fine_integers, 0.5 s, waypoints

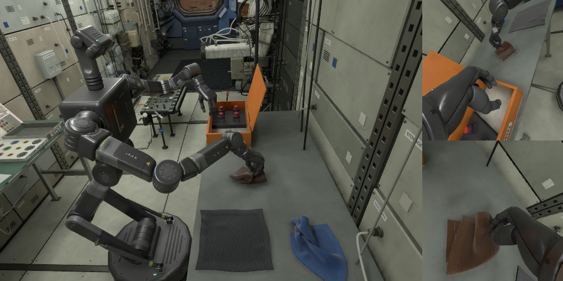R 626 -53 49, -2 -5 -100, 96 26 -3, 0, tips 20 51 120, 21 67 128, 4 53 126, -10 43 56, -22 42 51. L 413 252 211, 0 0 -100, -75 66 0, 36, tips 15 -22 124, 24 -72 125, 6 -72 125, -10 -40 66, -21 -39 60. Base. Camera 531 -920 797, -8 83 -55, 100 5 -7
62635,-5271,4870,18968,24805,-837,0,1991,5119,12018,2150,6748,12768,446,5337,12639,-996,4323,5590,-2189,4192,5108,41270,25195,21087,-12961,28586,-55,3587,1486,-2151,12445,2369,-7235,12538,635,-7241,12536,-1003,-3997,6589,-2149,-3881,5996,0,0,0

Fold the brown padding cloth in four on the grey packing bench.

63277,-5787,4779,19085,24959,-42,0,1753,6214,11442,2148,5910,12588,530,4093,11934,-1011,4281,5536,-2151,4190,5110,41276,25162,21094,-12957,28582,-52,3596,1478,-2142,12448,2368,-7187,12547,633,-7234,12500,-1019,-4020,6549,-2118,-3919,5964,-12,10,-4
